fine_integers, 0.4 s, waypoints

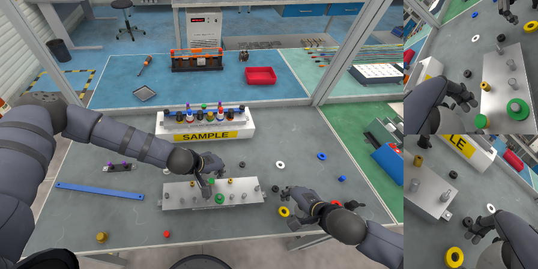R 367 -254 51, 0 0 -100, 98 21 0, 43, tips 15 18 124, 24 76 126, 6 76 126, -10 40 66, -22 39 59. L 426 14 77, 0 0 -100, -66 75 0, 33, tips 14 -22 125, 24 -70 126, 6 -71 125, -10 -40 66, -22 -40 59. Base. Camera 126 10 694, 62 9 -78, 14 -99 0
36700,-25449,5094,-19669,-24462,-28,4258,1502,1811,12425,2415,7576,12578,647,7563,12569,-997,4010,6586,-2161,3937,5932,42625,1391,7673,-11029,29391,26,3342,1447,-2217,12465,2386,-7035,12552,599,-7083,12518,-997,-3996,6598,-2159,-3951,5949,0,0,0

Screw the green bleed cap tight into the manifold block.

36647,-25404,5023,-19669,-24465,-31,4275,1531,1760,12426,2417,7558,12576,649,7640,12569,-998,4003,6503,-2090,3935,5876,42625,1391,5273,-14358,27929,54,3125,1475,-2320,12467,2385,-6983,12553,594,-7013,12488,-1004,-4084,6536,-2095,-3958,5891,6,0,6
